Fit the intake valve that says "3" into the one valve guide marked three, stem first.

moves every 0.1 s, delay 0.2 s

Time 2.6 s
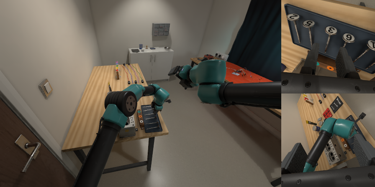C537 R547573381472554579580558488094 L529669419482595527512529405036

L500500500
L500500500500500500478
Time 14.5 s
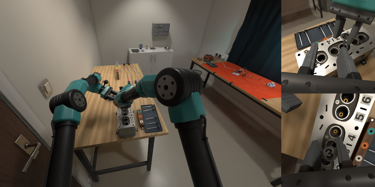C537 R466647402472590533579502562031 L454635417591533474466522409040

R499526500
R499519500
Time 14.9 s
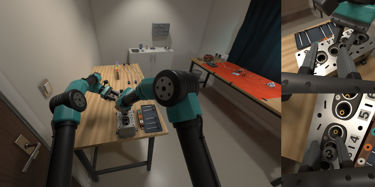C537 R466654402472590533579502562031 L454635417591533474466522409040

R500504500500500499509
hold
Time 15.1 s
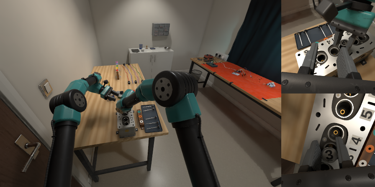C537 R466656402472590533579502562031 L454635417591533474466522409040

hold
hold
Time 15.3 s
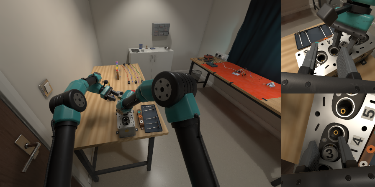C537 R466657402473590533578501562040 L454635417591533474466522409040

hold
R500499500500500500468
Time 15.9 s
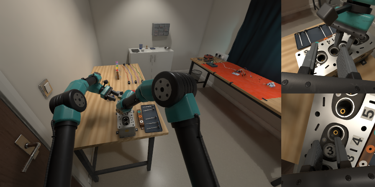C537 R466657402473590533578501562018 L454635417591533474466522409040

hold
hold
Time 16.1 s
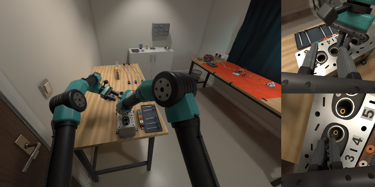C537 R466657402473590533578501562006 L454635417591533474466522409040

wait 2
R500502500
R500505500
R500506500
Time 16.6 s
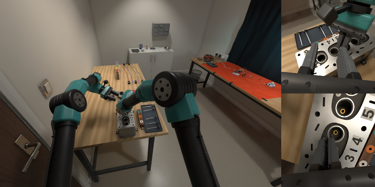C537 R466657402473590533579501562006 L454635417591533474466522409040

R500505500
R500503500
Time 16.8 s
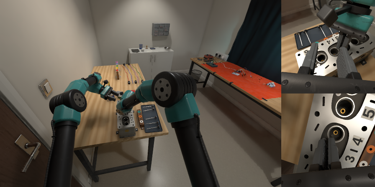C537 R466658402473590533579501562006 L454635417591533474466522409040

hold
hold
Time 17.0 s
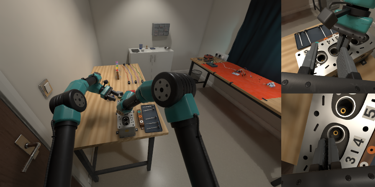C537 R466659402473590533579501562006 L454635417591533474466522409040

R500498500
R500494500500500500540
R500485499500500501540
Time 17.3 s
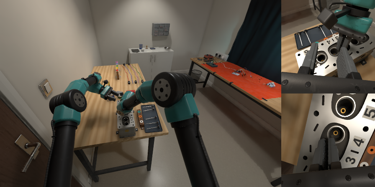C537 R466658402473590533578501562006 L454635417591533474466522409040

R501476498500500500540
R503468496500500500540
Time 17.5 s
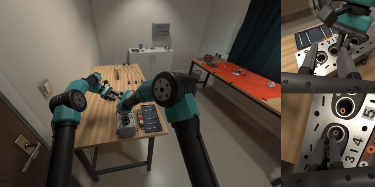C537 R466656402472590533579502562019 L454635417591533474466522409040

R505463494500500500540
R506462494500500500533
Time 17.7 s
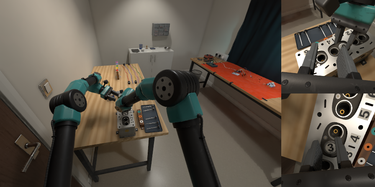C537 R467649401472590533579502562037 L454635417591533474466522409040

R505467494
R503477495
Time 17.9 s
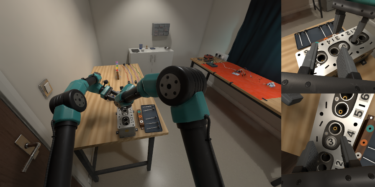C537 R468640400472590533579502562055 L454635417591533474466522409040

R502485497
hold
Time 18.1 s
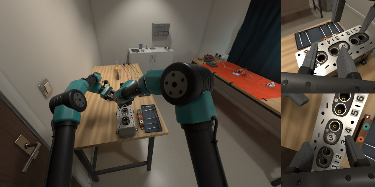C537 R469634399472590533578501562070 L454635417591533474466522409040

R500498500
hold
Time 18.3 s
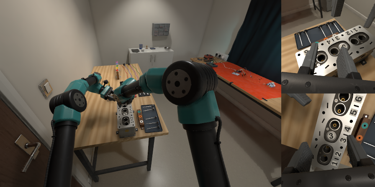C537 R469633399472590533579502562070 L454635417591533474466522409040

hold
hold
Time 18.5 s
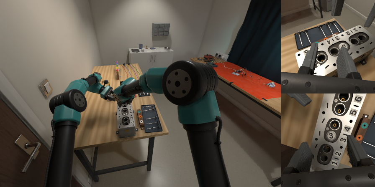C537 R469633399472590533579502562070 L454635417591533474466522409040

hold
hold
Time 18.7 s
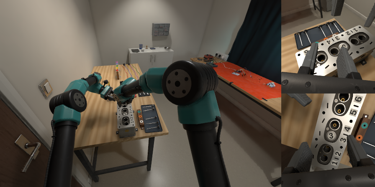C537 R469633399472590533579502562070 L454635417591533474466522409040

hold
hold
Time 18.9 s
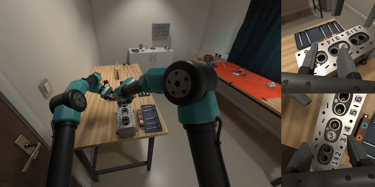C537 R469633399472590533579502562070 L454635417591533474466522409040

hold
hold
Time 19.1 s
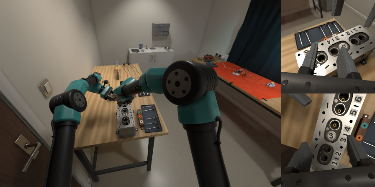C537 R469633399472590533579502562070 L454635417591533474466522409040

done
